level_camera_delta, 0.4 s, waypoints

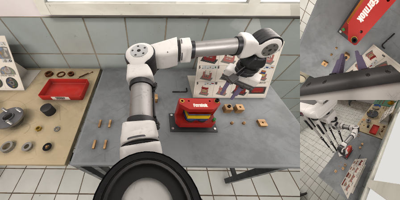R 330 426 366, -1 100 -1, -78 0 62, 32. Base. Head -3 52. Camera 605, 0 79 62, 100 0 0

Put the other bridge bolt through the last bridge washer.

R527507512501409500500 B500500500
